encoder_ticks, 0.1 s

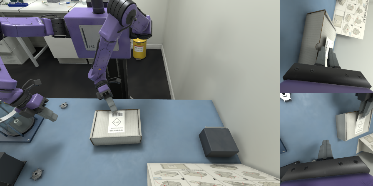R joints 114 42 57 88 -28 -73 48, 554 -149 152, -2 42 -91, -5 90 42, 0. L joints 130 -15 39 117 45 93 -152, 476 95 102, 76 47 -45, 49 3 87, 13. Torso joints 700. Base. Camera 876 211 655, -68 2 -73, 1 100 2
3348,2523,2700,3054,1730,1217,2589,0,3524,1875,2489,3382,2556,3110,314,13,700,0,0,2048

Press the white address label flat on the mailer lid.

3349,2524,2700,3056,1730,1217,2589,0,3539,1869,2511,3416,2564,3132,327,13,700,0,0,2048
